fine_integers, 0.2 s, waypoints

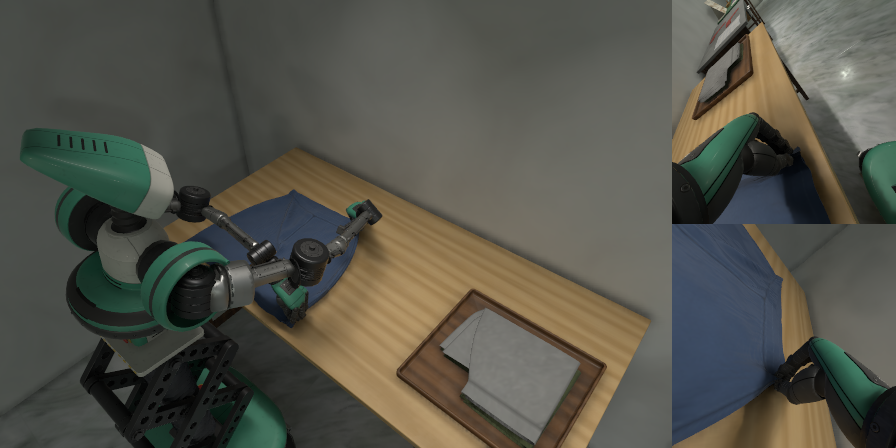R 718 -139 804, 30 3 -95, 34 93 14, 0, tips 15 39 124, 21 52 126, 6 51 126, -13 47 122, -28 49 110. L 289 -231 807, -1 7 -100, -9 99 7, 0, tips 14 -41 125, 20 -54 126, 5 -52 126, -13 -47 122, -28 -49 109. Base. Camera -227 -924 1930, 54 51 -67, 65 -76 -5
71846,-13865,80376,5151,28033,1240,0,1469,3893,12446,2108,5219,12616,611,5138,12561,-1286,4706,12157,-2793,4937,10952,28923,-23137,80711,1440,-31266,-1135,0,1396,-4070,12529,2032,-5360,12626,511,-5202,12582,-1278,-4749,12156,-2789,-4932,10948,0,0,0

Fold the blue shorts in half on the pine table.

71880,-13267,82313,5189,28058,1392,54,2022,7620,10433,1890,2924,11493,478,4079,11906,-1285,4697,12157,-2785,4933,10953,29199,-20818,84300,1514,-31207,-1317,79,1981,-7991,10464,1938,-3149,11595,504,-4071,11960,-1270,-4809,12194,-2782,-4927,10948,-72,54,-6
